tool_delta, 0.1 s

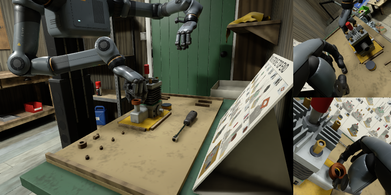R -50 185 653, 1 100 0, 87 -1 -49, 17, tips 16 23 123, 26 69 125, 6 45 63, -14 43 57. L 176 16 890, 0 100 0, 50 0 87, 4, tips 17 -32 108, 25 -61 109, 6 -44 75, -13 -40 67. Base. Camera 301, -1 26 96, 100 5 0

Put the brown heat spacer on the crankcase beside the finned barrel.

R500500505500500500485t502509498i499490498m500500500r500499501 L500500500500500500499t500500500i500500500m500500500r500500499 B500500500
